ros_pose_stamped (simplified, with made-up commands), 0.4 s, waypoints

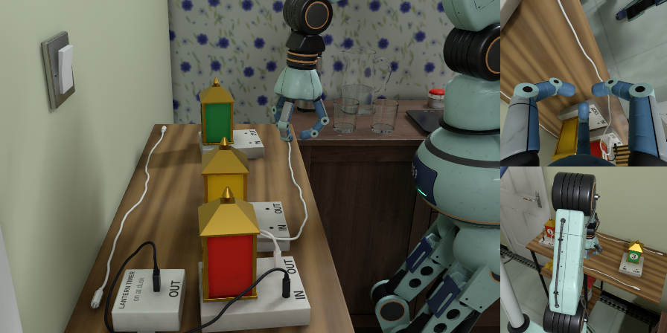R 399 128 116, 7 2 -100, -53 85 -2, 28, tips 0 -22 133, 19 11 132, -19 11 133. Base. Camera 519 1136 493, -3 -92 -40, -100 3 1
pose: {position: {x: 0.3991, y: 0.1282, z: 0.1161}, orientation: {x: -0.278, y: 0.960, z: -0.002, w: 0.037}}
gripper: {position: 0.0276}
thumb: {thumb_x: 0.0000, thumb_y: -0.0220, thumb_z: 0.1328}
index: {index_x: 0.0189, index_y: 0.0106, index_z: 0.1325}
middle: {middle_x: -0.0188, middle_y: 0.0109, middle_z: 0.1326}
base: {forward: 0.0000, left: 0.0000, turn_left: 0.000}

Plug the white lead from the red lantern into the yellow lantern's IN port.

pose: {position: {x: 0.3902, y: -0.0209, z: 0.0849}, orientation: {x: -0.272, y: 0.962, z: -0.002, w: 0.011}}
gripper: {position: 0.0280}
thumb: {thumb_x: 0.0000, thumb_y: -0.0218, thumb_z: 0.1329}
index: {index_x: 0.0192, index_y: 0.0107, index_z: 0.1327}
middle: {middle_x: -0.0191, middle_y: 0.0115, middle_z: 0.1329}
base: {forward: 0.0001, left: 0.0001, turn_left: 0.000}
